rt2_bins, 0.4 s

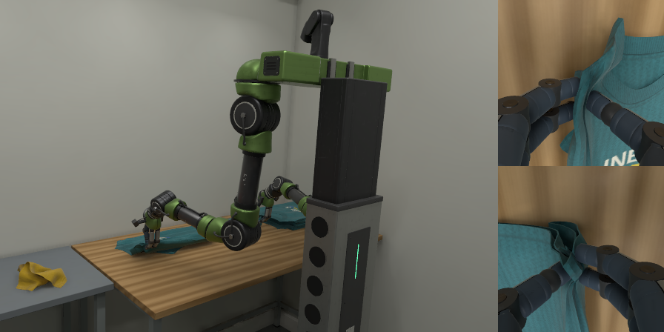R 567 -311 862, 25 2 -97, -96 -8 -25, 0, tips 0 -11 144, 12 3 146, -12 4 146. L 567 300 861, 25 -3 -97, 96 -9 26, 1, tips 0 11 145, 12 -7 147, -12 -7 146. Base. Camera -837 1094 1449, 72 -67 -16, -67 -74 5

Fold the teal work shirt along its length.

0 113 128 116 128 128 128 255 128 128 128 128 128 128 128 128 128 113 128 116 128 128 128 255 128 128 128 128 128 128 128 128 128 128 128 128
